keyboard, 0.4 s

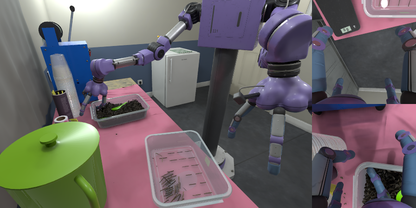R -400 470 896, -35 93 12, 88 37 -31, 50, tips 0 -45 179, 110 0 179, 0 24 179, -110 0 179. L 319 293 334, 14 98 -16, -80 20 57, 195, tips 0 110 179, 110 0 179, 0 -110 179, -110 0 179. Camera 1276, -1 46 89, 100 1 0

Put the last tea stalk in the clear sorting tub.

R> x2
